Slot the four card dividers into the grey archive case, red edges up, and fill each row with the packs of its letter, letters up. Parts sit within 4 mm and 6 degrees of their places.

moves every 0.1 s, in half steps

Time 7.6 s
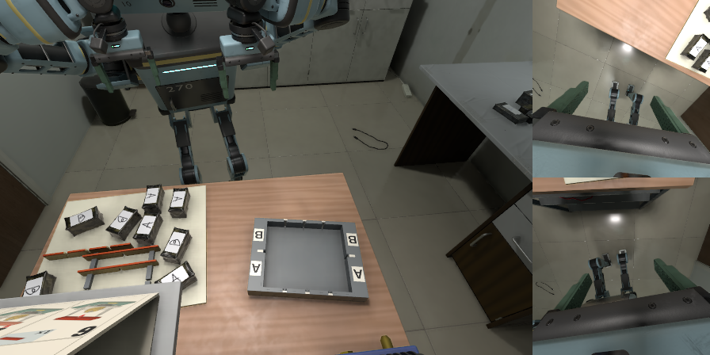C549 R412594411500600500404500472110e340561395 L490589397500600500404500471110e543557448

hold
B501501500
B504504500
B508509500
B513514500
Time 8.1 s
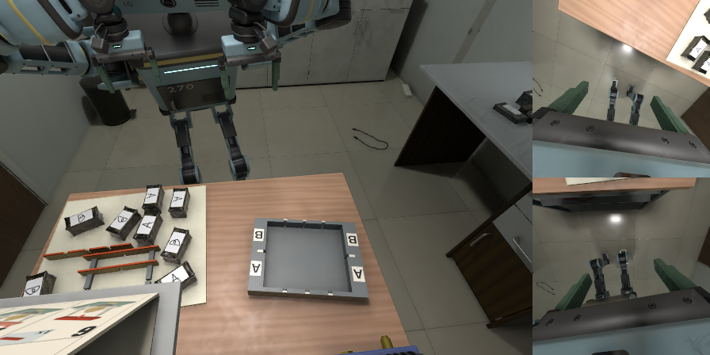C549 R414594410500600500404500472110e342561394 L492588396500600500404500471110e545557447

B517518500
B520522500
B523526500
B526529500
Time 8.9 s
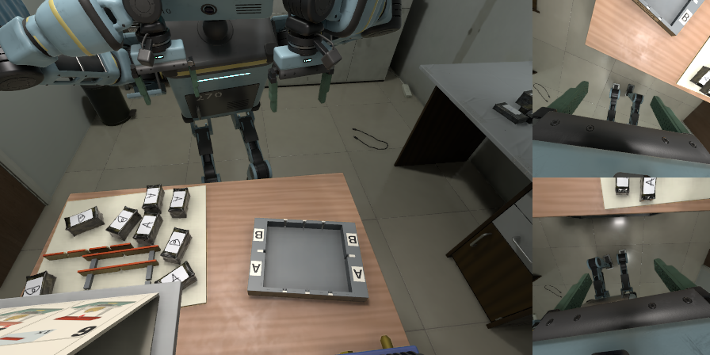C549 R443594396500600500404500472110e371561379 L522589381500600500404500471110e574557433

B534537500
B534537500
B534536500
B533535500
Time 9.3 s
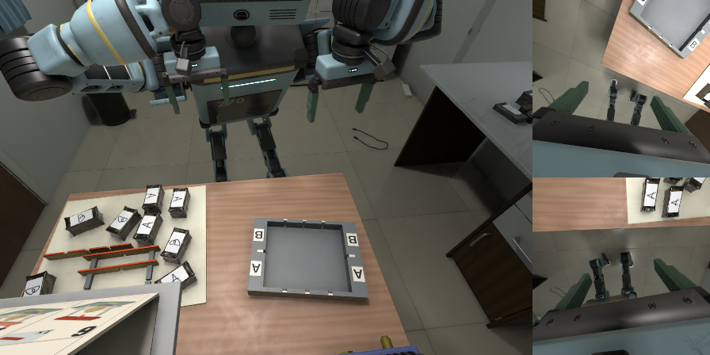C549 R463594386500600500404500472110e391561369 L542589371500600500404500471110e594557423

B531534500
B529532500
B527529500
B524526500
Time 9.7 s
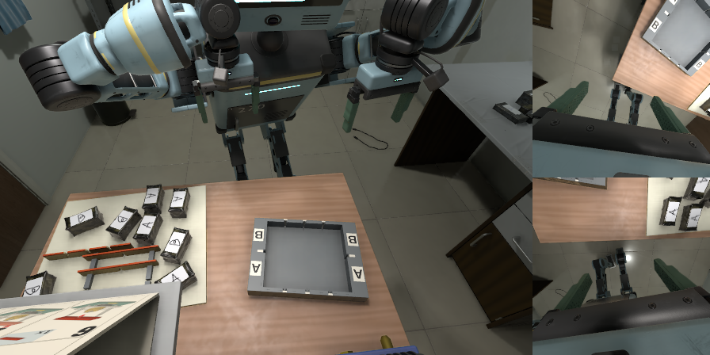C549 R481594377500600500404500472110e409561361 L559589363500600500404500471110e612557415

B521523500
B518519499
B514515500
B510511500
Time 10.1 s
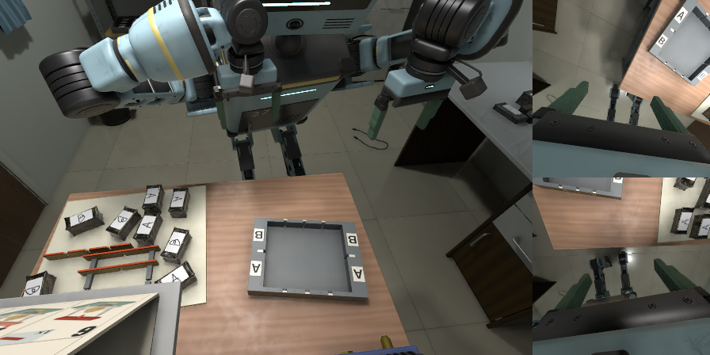C549 R491594372499600500404500472110e419561356 L569589358500600500404500471110e622557409

B506506500
hold
hold
hold
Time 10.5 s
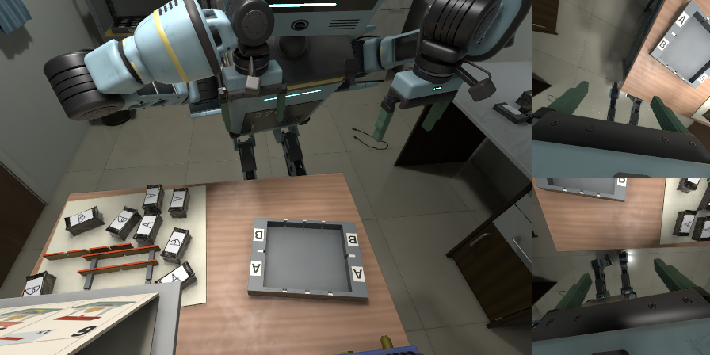C549 R493594371500600500404500472110e421561355 L572589357500600500404500471110e624557408

hold
hold
hold
hold
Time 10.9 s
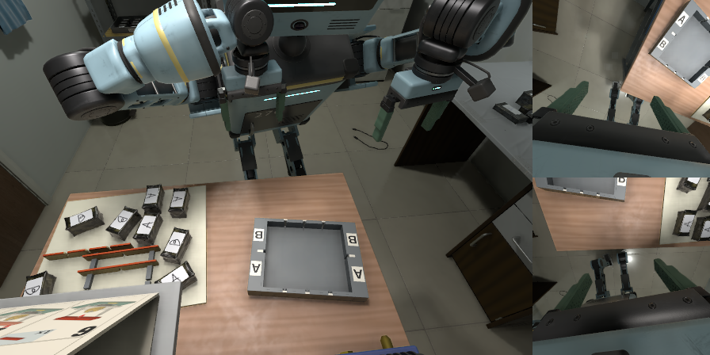C549 R493594371500600500404500472110e421561355 L572589357500600500404500471110e624557408

R488504494500504500460 L514500506
R472508485500510500460 L532500515
R449516472500518500460 L555500528
R427522460500526500460 L577500538
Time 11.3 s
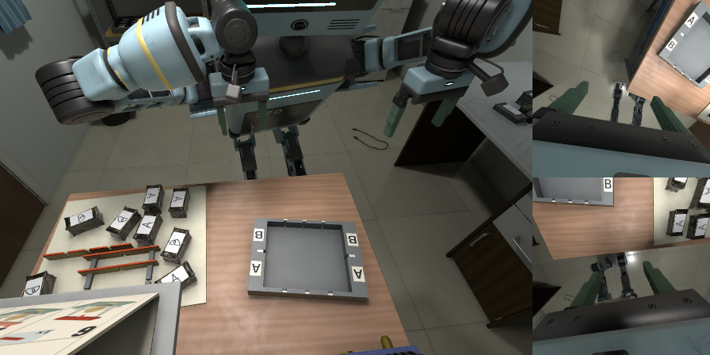C549 R485597366500600500402500482067e414565356 L581589361500600500404500471110e629559413

R417524456500534500460e417542536 L591500547e558520564
R417524456500536500460e421538542 L595500549e556520572
R421524458500536502500e431540540 L593500549e550524569
R425524458500536502500e441540540 L587500543e542526561
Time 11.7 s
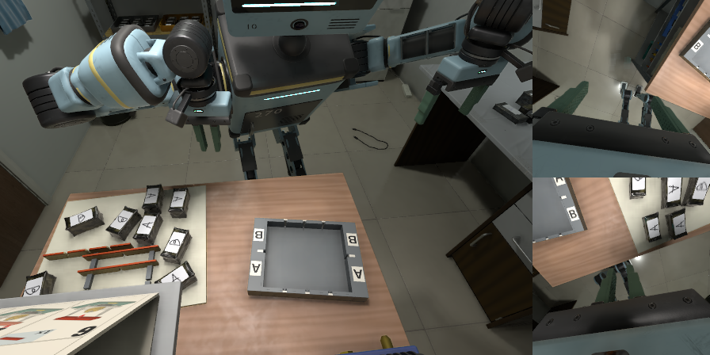C549 R467602357500600500400500509020e397574364 L601589372500600499404499471110e642564428

R427524458500538500500 L565500530
R429522460498538500500 L539498519
R429522462498536502500 L518500509
R433522464500536500500 L504500502
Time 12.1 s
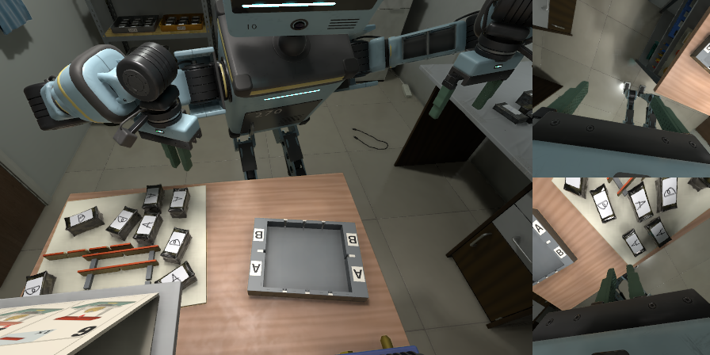C549 R451607348500600500407500537020e387582373 L609589376500600500404499471110e646568434

R435522464500538500500
R435522464500538500500
R435524464500536500500
R435524464498536502500
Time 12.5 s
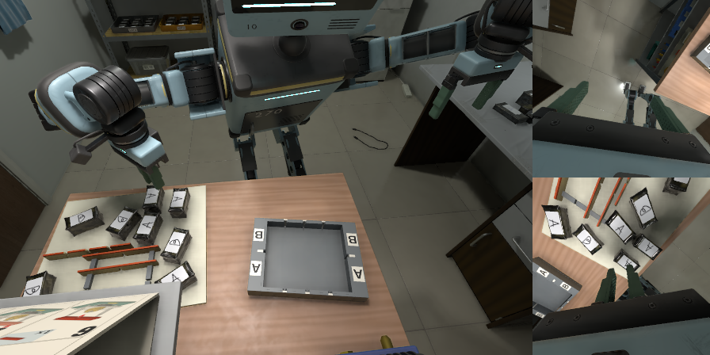C549 R437613340500600501421500561020e380589381 L609589376500600500404500471110e646568434

R435524462498536502500
R435524462500538500500
R433526464500538500500
R431528464500536500500
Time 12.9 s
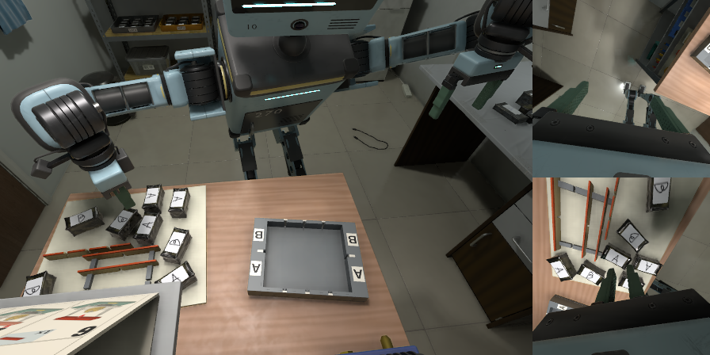C549 R422618332500600500442500581020e377593386 L609589375500600500404500471110e646568434

R431530460500536500500
R429532458498536500500
R425536458498536500500
R423538458500536500500
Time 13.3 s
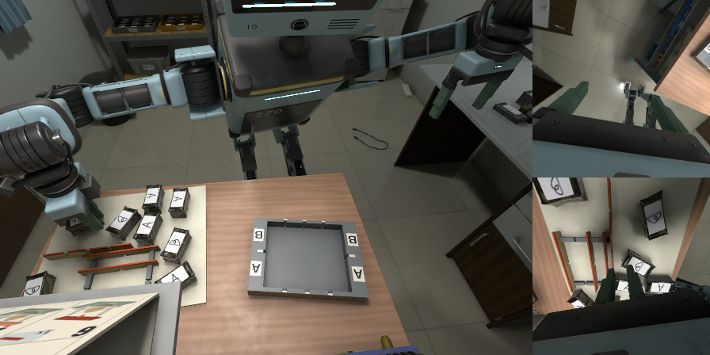C549 R406626323501600500466500594020e375595389 L609589375500600500404500471110e646568434

R425542458500534502500
R429544460500530502500
R449536470498520500500
R470524483498510500500
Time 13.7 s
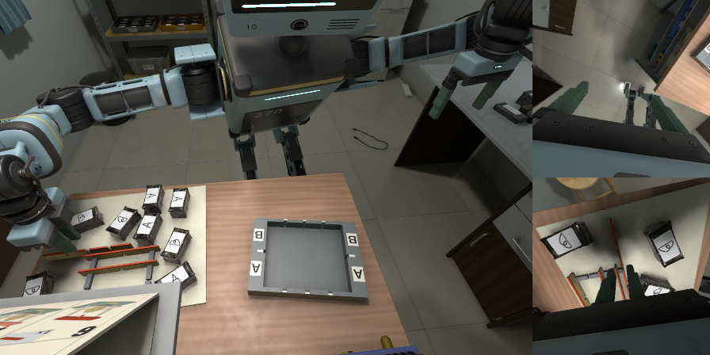C549 R393634316500600501484500599020e375596389 L609589375500600500404500471110e646568434

R488512492
hold
hold
hold
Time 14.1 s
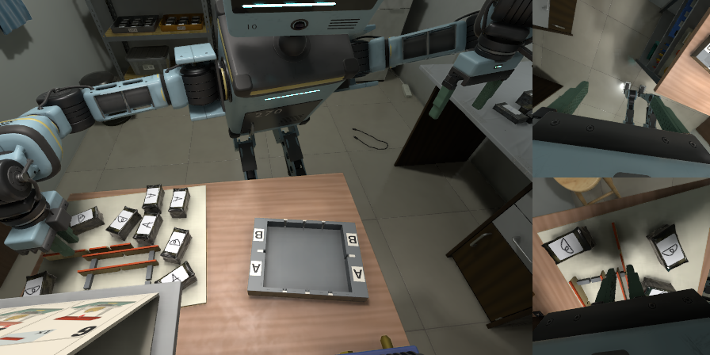C549 R392635315500600500486500599020e375596389 L609589375500600500404500471110e646568434

R498510504
R494520506
R496530504500500502500
R498534502
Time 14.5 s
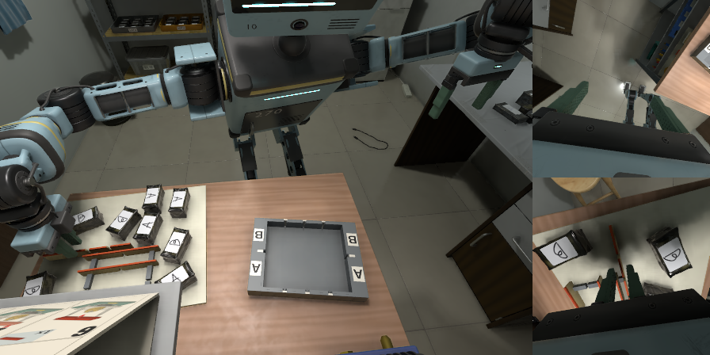C549 R391640316499600500485500599020e375597390 L609589376500600500404500471110e646568434

R500530500
R500520500
R500512500
R500506500
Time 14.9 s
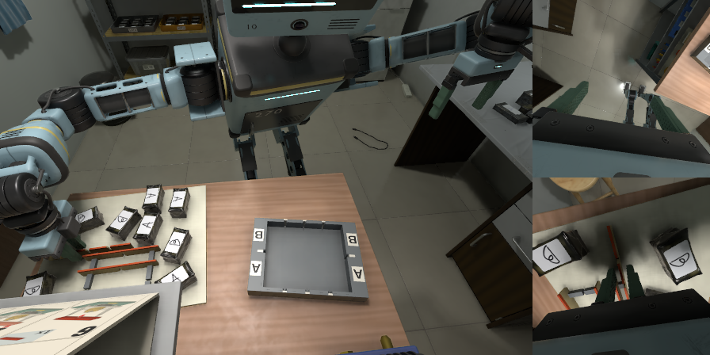C549 R391644316499600500485500599020e375597391 L609589375500600500404500471110e646568434

hold
hold
R500500500502500500480
hold
R500500500500500500500
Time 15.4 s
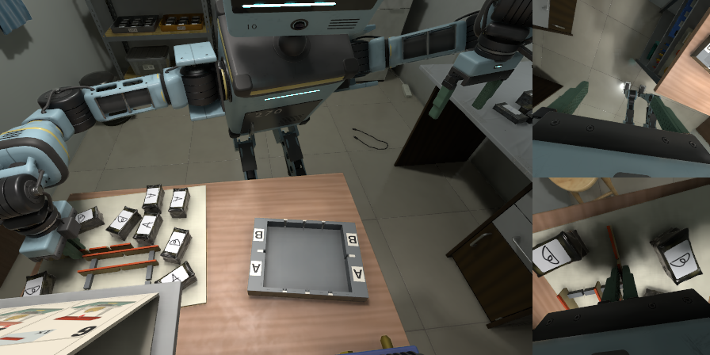C549 R391645316499600501486499599003e375597390 L609589375500600500404500471110e646568434

hold
R500498500
R500488500
R502472500
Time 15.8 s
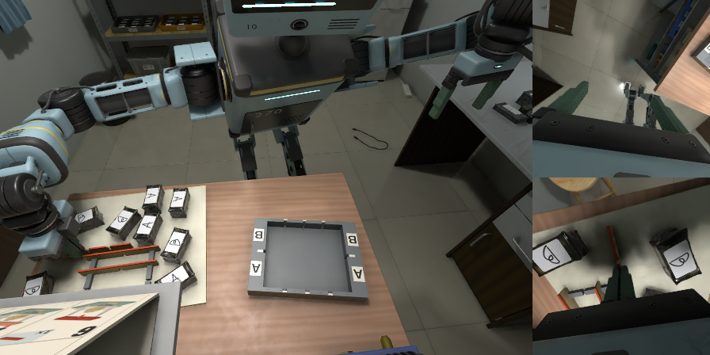C549 R391644316499600501486499599002e375597390 L609589375500600500404500471110e646568434

R506452500
R514438500
R542442499500502500500
R570456500
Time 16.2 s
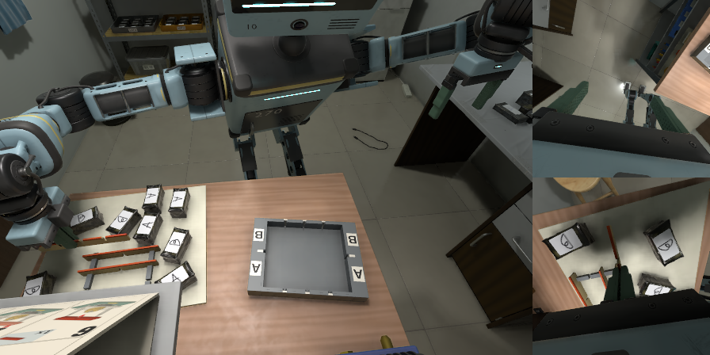C549 R395632316499600500486500599002e376596388 L609589376500600500404500471110e646568434

R588474499500504500500
R600490497
R604498497502504500500
R604500499502506500500e527488457 Le500500500
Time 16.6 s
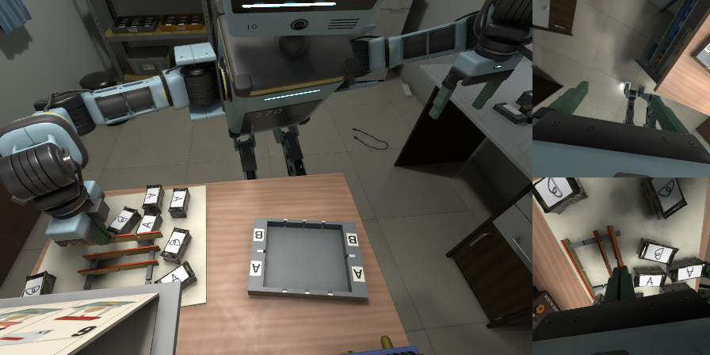C549 R414628315499600500488500599002e380595380 L609589375500600500404500471110e646568434

R604500499500506498500e529486457
R604500497500506498500e535488453
R604500497500506498500
R604500497500506500500
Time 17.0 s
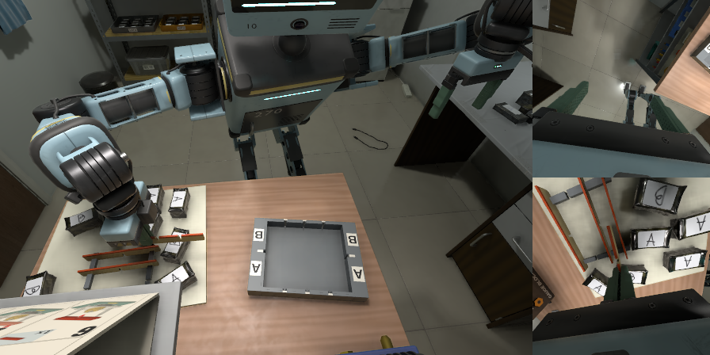C549 R439628315499600500494500600002e388592369 L609589375500600500404500471110e646567434

R604500499500504500500
R604500499500504500500
R604500499500506498500e560486450
R604502497500506498500e567484450
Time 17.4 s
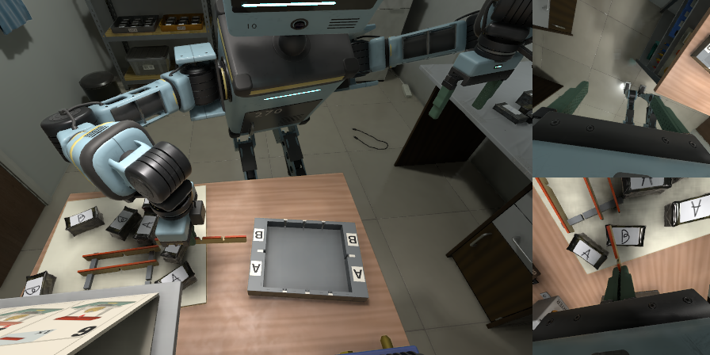C549 R463628315499600501498499600002e401590357 L609589375500600500404500471110e646567434

R604500497500506500500
R602502497500506500500
R604504499500504498500
R604506499498504498500
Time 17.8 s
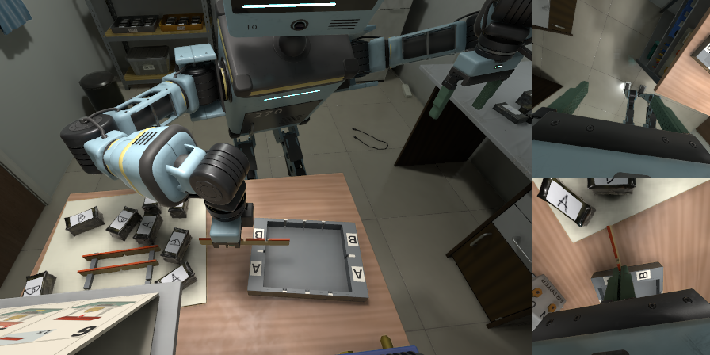C549 R483629314499600501502499600002e418588347 L609589375500600500404500471110e646568434

R604506497498506500500
R602508497e587492475
R596514499500504500500e585494480
R586516499
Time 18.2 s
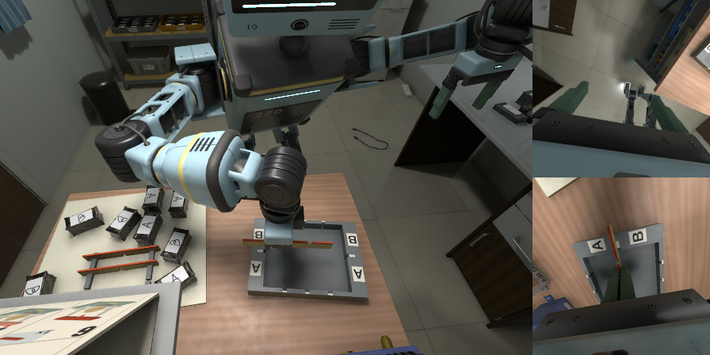C549 R508631314499600500506500600002e437587341 L609589375500600500404500471110e646567434

R560520498500502498500
R532520499
R512512498
hold
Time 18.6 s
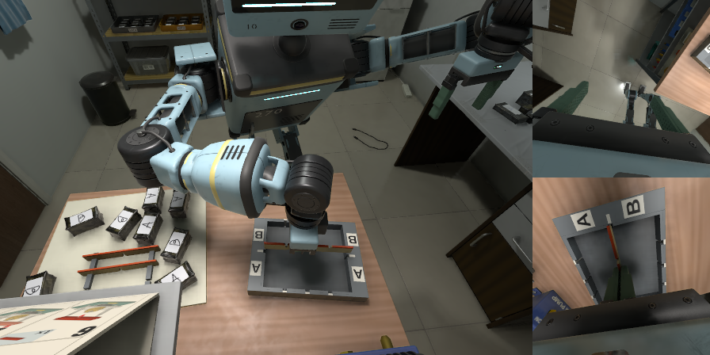C549 R517635314500600500507500600002e445589340 L609589375500600500404500471110e646567434

hold
R498508500
R496516500500500502500
R496520500
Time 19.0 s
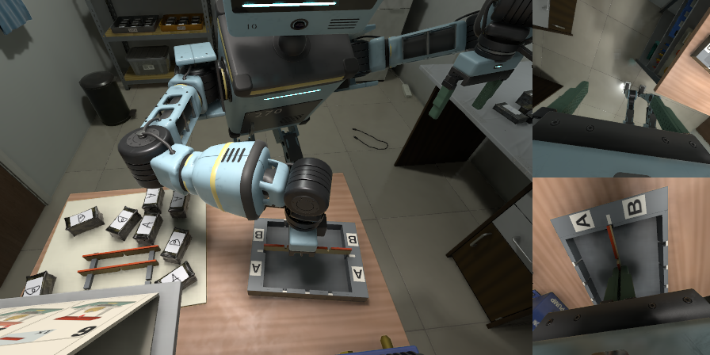C549 R516637314499600500506500600002e445589340 L609589375500600500404500471110e646567434

R500522500
R500524500
R500522500
R500520500
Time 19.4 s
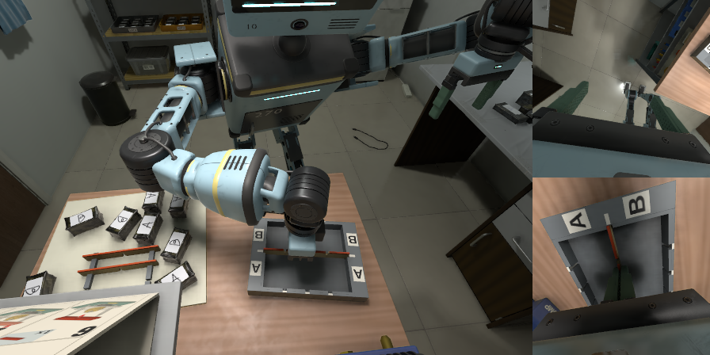C549 R516641314499600500506500600002e445592340 L609589375500600500404500471110e646567434

R500520500
R500516500
R500510500
R500504500
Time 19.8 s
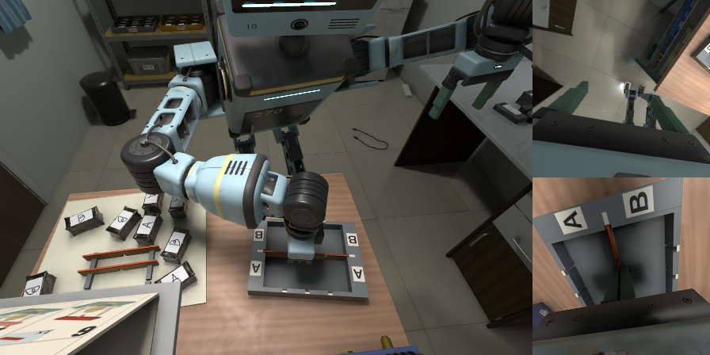C549 R516645314499600500506500600002e444594340 L609589376500600500404500471110e646567434

R500502500
hold
hold
R500502500500500500515
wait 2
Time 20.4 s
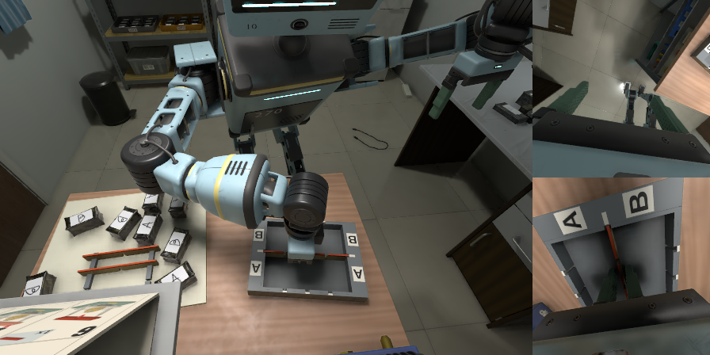C549 R516645314499600500506500600017e444594340 L609589375500600500404500471110e646567434

hold
R500492500
R500480500
R492460500
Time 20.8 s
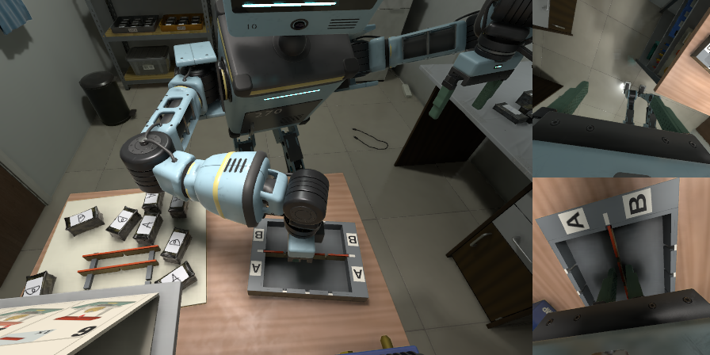C549 R516642314499600500506500600017e444593340 L609589375500600500404500471110e646567434

R480440499500498500500
R456440497500496500500
R428456494500496500500
R408474495500496500503e421486518
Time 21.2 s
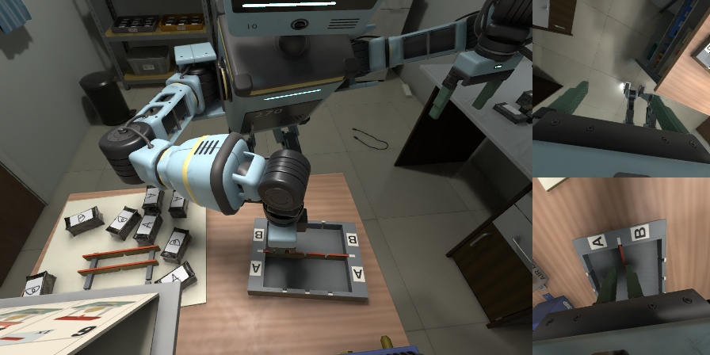C549 R507631313499600500504500600017e436588341 L609589376500600500404500471110e646567434

R398490495500494500500
R396498493500492500500
R396500493500492502500
R396500493502494502500
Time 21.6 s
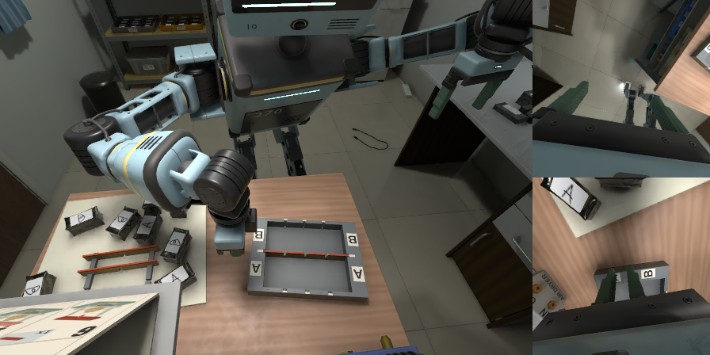C549 R484630312499600499499501600020e417588347 L609589375500600500404500471110e646568434

R396500493502494500500
R396502493500492500500
R396502495500492500500e437504542
R396500493500494500500e439500546
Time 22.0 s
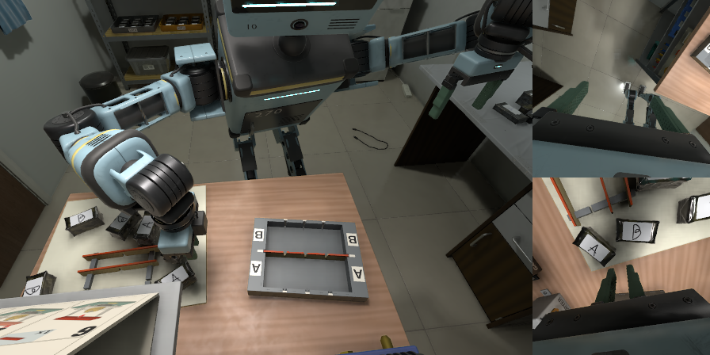C549 R458630310499600500493500600020e402590356 L609589375500600500404500471110e646568434

R396502493500494500500
R396504493500494502500
R398506493500494502500
R400510493500494500500
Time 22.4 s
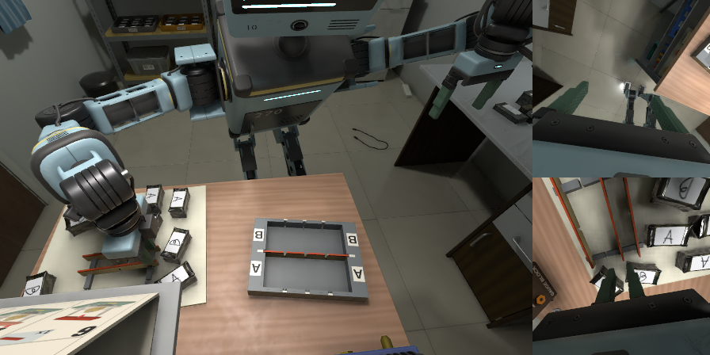C549 R436631308499600500488500599020e390592366 L609589375500600500404500471110e646568434

R406516493500494500500
R426518496
R454520497
R478516497
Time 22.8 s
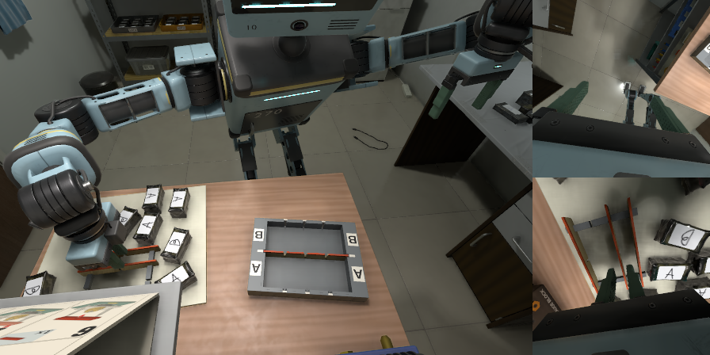C549 R422635308499600500486499599020e385595373 L609589375500600500404500471110e646568434

hold
R500502500500498500500
hold
hold
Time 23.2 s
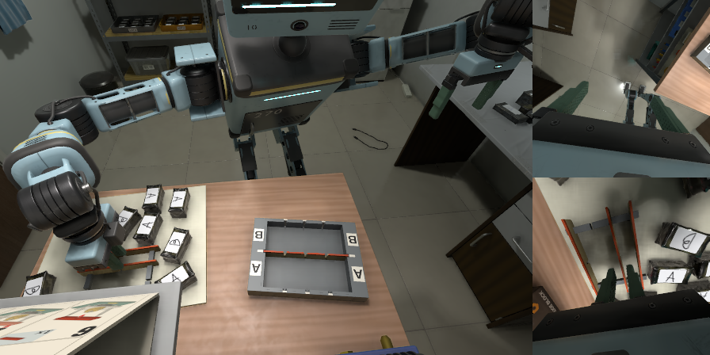C549 R421636307499600500485499599020e384595373 L609589375500600500404500471110e646568434

R502510500
R502520500
R500530500
R500532500
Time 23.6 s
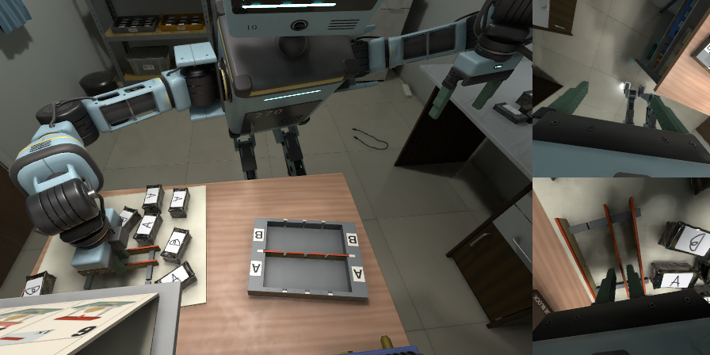C549 R421641307499600500485499599020e384596374 L609589375500600500404500471110e646568434

R500528500
R500520500
R500512500
hold
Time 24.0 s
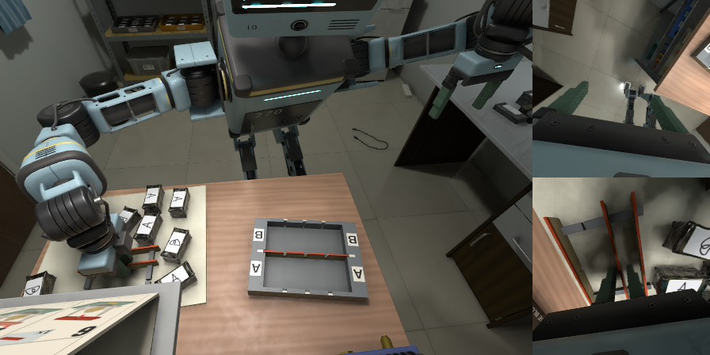C549 R421645308499600501485499599020e384597374 L609589375500600500404500471110e646568434

R500502500
R500500500500500500480
hold
hold
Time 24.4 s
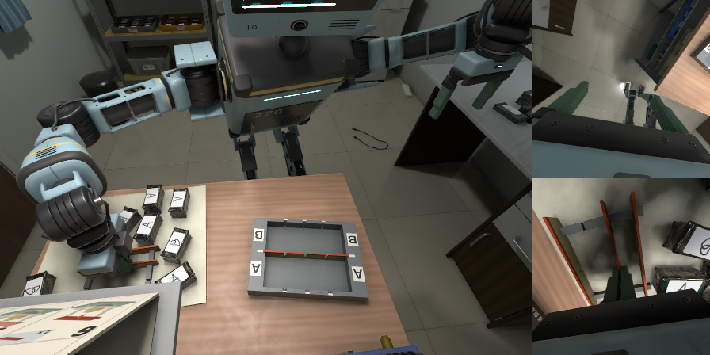C549 R421645308499600501485499599003e384597374 L609589375500600500404500471110e646568434

hold
R500498500
R500486500
R502470500e502486496
R508450500500498500500
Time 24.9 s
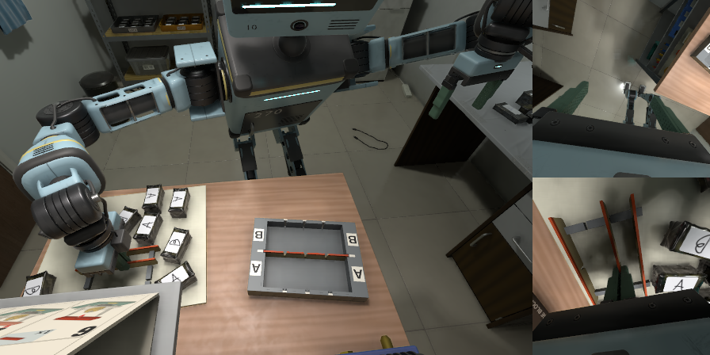C549 R421643307499600500485499599002e384596374 L609589375500600500404500471110e646568434

R518436503500494500500
R546444505500484500500
R576458506500476500500
R596478507502470502500
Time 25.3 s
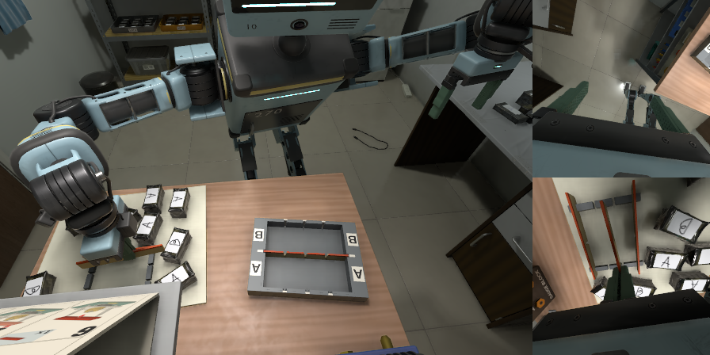C549 R431630308499600500474500597002e388593369 L609589376500600500404500471110e646568434

R606492507500468500500
R606500507500466500500e543486455
R602500509500464500500
R600498509500462498500
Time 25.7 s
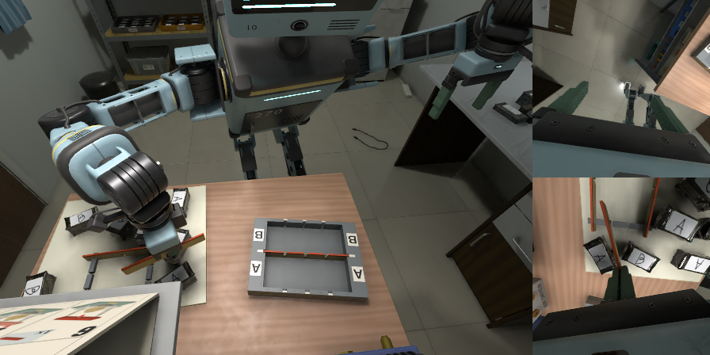C549 R454629310498600500450499587002e398590359 L609589375500600500404500471110e646568434

R598500507500462498500
R596502507500464500500
R594500507500464500500
R594500507500462500500
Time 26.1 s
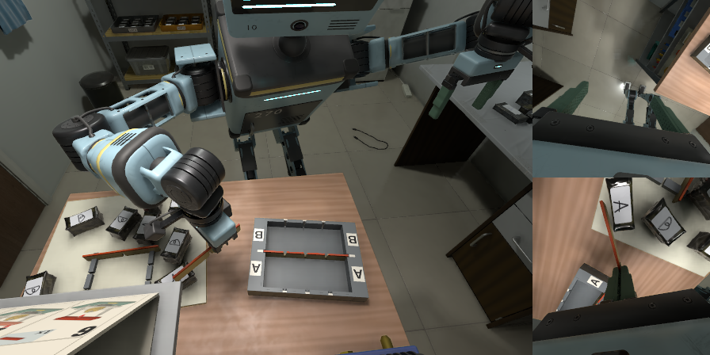C549 R476629312499600500428499569002e411589350 L609589375500600500404500471110e646568434

R594500507500462498500e567492468
R596502507500464498500e573490470
R596502507500464500500e579492472
R598504509500464500500e581494476
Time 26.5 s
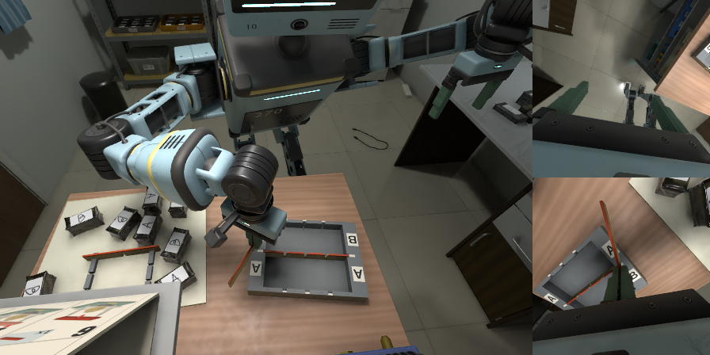C549 R497629313499600500411499546002e428588344 L609589375500600500404500471110e646568434

R602506509500464500500
R604508507500464500500
R606512507500466498500
R602518507500470498500
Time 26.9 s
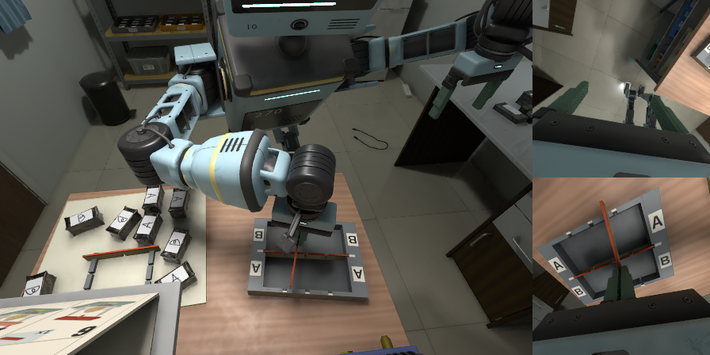C549 R520631315499600500402499520002e448588340 L609589375500600500404500471110e646568434

R590522507500476500500
R560524504500484500500
R532524503498492498500
R512514500498496498500
